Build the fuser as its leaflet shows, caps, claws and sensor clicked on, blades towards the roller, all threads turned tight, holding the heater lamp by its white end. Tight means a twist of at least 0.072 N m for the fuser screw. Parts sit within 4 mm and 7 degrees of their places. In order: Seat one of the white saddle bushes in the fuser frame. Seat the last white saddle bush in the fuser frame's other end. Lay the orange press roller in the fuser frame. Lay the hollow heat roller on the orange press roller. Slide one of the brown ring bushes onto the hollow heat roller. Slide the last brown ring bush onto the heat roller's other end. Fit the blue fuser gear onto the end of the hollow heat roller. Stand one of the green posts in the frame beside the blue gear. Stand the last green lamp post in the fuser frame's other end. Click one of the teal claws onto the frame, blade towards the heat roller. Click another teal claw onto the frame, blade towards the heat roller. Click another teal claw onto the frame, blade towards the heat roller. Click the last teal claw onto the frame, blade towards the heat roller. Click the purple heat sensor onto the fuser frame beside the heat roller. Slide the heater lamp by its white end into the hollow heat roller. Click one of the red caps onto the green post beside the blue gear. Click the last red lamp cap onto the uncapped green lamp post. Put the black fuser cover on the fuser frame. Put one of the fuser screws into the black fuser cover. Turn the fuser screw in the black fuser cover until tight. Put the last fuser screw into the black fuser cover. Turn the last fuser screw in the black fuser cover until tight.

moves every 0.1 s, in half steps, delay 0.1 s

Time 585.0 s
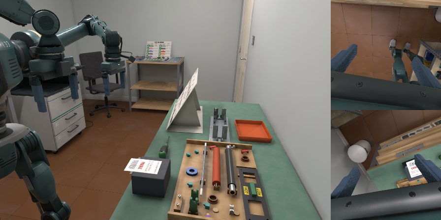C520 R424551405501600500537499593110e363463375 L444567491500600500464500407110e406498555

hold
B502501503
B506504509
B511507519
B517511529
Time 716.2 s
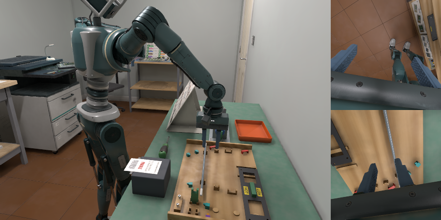C520 R540605434501600500402501522036e487498436 L432566661500600500563500422110e358498660

R451500381e461510482
R454498386e465516482
R461500406498498500500e473518485
R468502424
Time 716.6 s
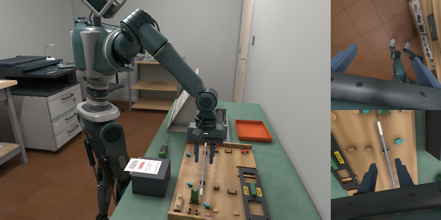C520 R530605409501600500402501522036e478500432 L432566661500600500563500422110e358498660

R472514431
R472522429
R474526435
R479524445
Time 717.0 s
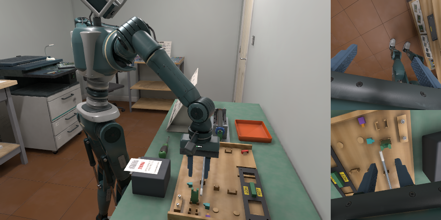C520 R523608395501600500402501521036e476505430 L432567661500600500563500422110e358498659

R488520467
R495514486
R500508498
hold
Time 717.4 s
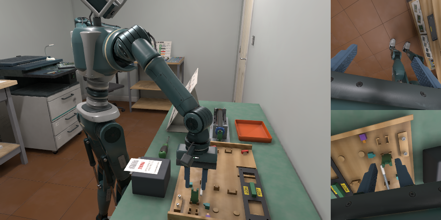C520 R521612389501600499402501521036e476511429 L432567661500600500563500422110e358498659

hold
hold
Re488508495
Re471520490
Re463528488
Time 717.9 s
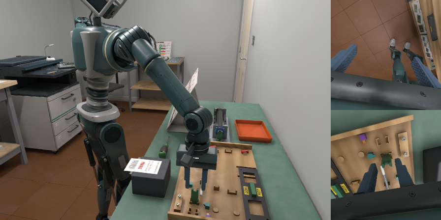C520 R521612389500600499402501521036e475512428 L432567661500600500563500422110e358498659

R502498500e461536488
Re461540490
Re463544492
Re466544494
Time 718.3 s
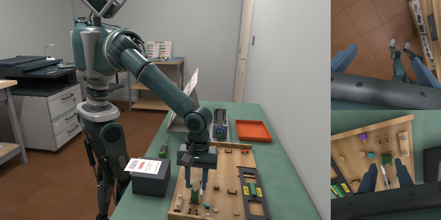C520 R521612389500600499402501521036e468519426 L432567661500600500563500422110e358498659

R502500500500498500500e470548498 Le498500500
R502500500e472552502
R502498498e474556503
R502498498e478560507
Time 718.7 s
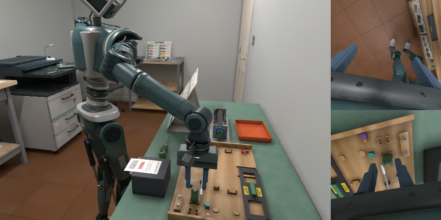C520 R521612389500600499402500521036e461529425 L432567661500600500563500422110e358498660

R502498498498500498500e482560509
Re487558511
R502500500e495558514
Re501560516
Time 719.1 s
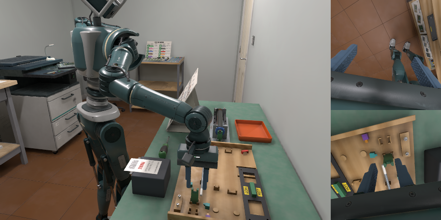C520 R521612389501600499402501521036e457541427 L432566661500600500563500422110e358498660

Re503544514
R500500500
hold
hold
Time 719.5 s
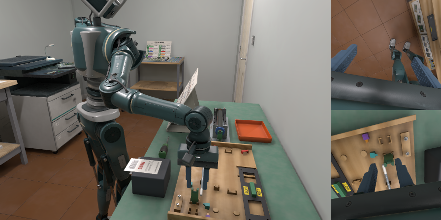C520 R521612389501600499402501521036e457550429 L432566661500600500563500422110e358498660

R496508500500502502500
R492518502
R494528502
R496532500502500500500
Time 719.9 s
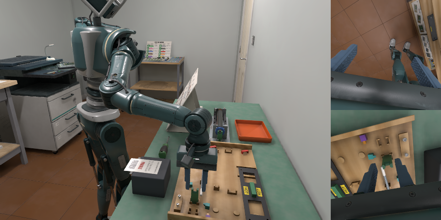C520 R520614389500600499402500522036e457550429 L432567661500600500563500422110e358498660

R498530500
R500526500
hold
R500504500
